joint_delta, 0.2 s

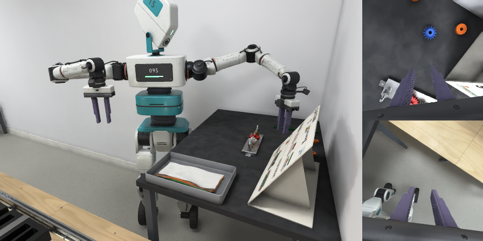R joints 94 51 -80 120 98 -100 67, 382 -204 183, 0 -1 -100, 4 -100 1, 40. L joints 41 112 -66 87 -71 70 -100, 239 668 92, 0 -1 -100, 97 25 0, 38. Torso joints 393. Base. Camera 1315 286 538, -93 -12 -35, -11 99 -3

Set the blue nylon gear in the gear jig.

R500499500500500500500500 L503471501430498514378500 B500500500
